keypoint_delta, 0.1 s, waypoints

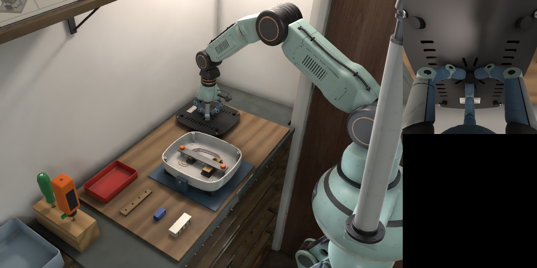R 25 856 1225, -1 100 0, -90 0 -43, 18, tips 0 -17 131, 15 9 132, -15 8 131. Base. Camera 892, 0 61 79, 100 0 0

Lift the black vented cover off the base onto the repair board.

R501520500486500493511499505t500521482i472483469m527485471 B500500500
